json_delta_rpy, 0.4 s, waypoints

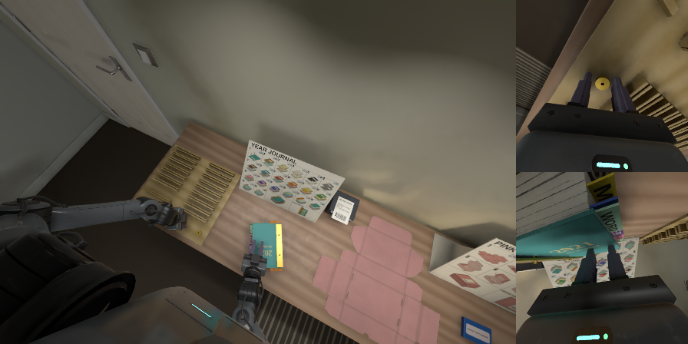R 226 35 79, 78 25 -58, -30 95 0, 24. L 143 404 24, 0 0 -100, 86 51 0, 38. Base. Head 29 68. Camera 210 27 982, 33 18 -93, 48 -88 0

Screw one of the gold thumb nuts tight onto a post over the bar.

{"right": {"position": {"x": -0.7, "y": -0.6, "z": -1.7}, "rotation": {"roll": 0.0, "pitch": 0.3, "yaw": 0.0}}, "left": {"position": {"x": -0.4, "y": 0.1, "z": -0.1}, "grip": 0.00}}
